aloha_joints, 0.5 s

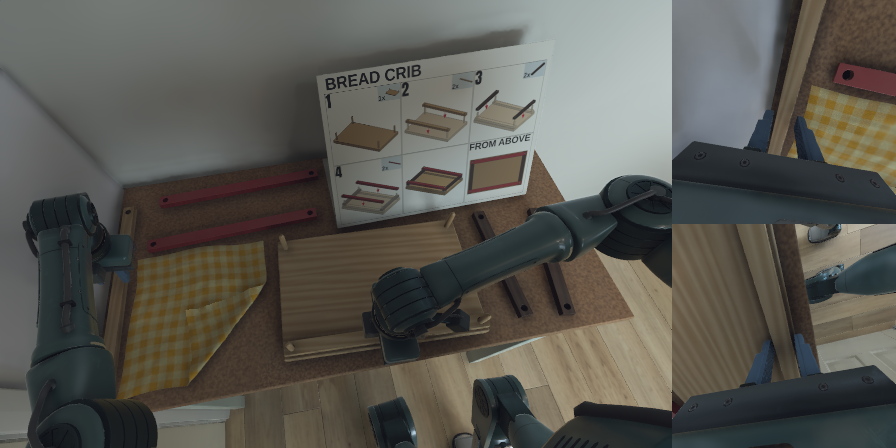R joints 82 -12 -95 88 -98 87 15, 308 154 34, 0 0 -100, -100 6 0, 29. L joints 74 59 -73 46 67 -83 -14, 509 631 45, 1 26 -96, -2 -96 -26, 31. Torso joints 311. Base. Camera 208 243 639, 48 -7 -88, -19 -98 -3
[1.297, 1.027, -1.267, 0.802, 1.164, -1.453, -0.242, 0.28, 1.432, -0.216, -1.658, 1.537, -1.706, 1.512, 0.254, 0.27, 0.311, 0.000, 0.000, 0.000]

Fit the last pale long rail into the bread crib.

[1.240, 1.014, -1.256, 0.762, 1.177, -1.385, -0.254, 0.00, 1.440, -0.213, -1.649, 1.544, -1.700, 1.518, 0.256, 0.32, 0.311, 0.000, 0.000, 0.000]
